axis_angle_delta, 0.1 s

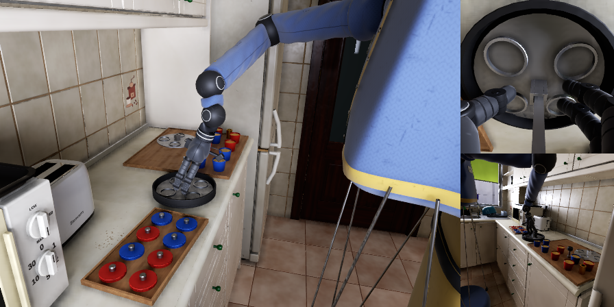R 673 -115 941, 35 7 -93, -20 98 0, 62, tips 0 -42 176, 15 45 177, -15 41 178. Base. Camera 155 759 1462, 35 -86 -38, -92 -39 4

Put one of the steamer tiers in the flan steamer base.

position: -0.1 0.0 -0.1; rotation: -0.73 0.17 0.66 0.1; gripper: 7.0; thumb: 0.0 -0.2 0.0; index: 0.0 1.1 0.0; middle: 0.0 0.2 0.0
base: 0.0 0.0 0.0
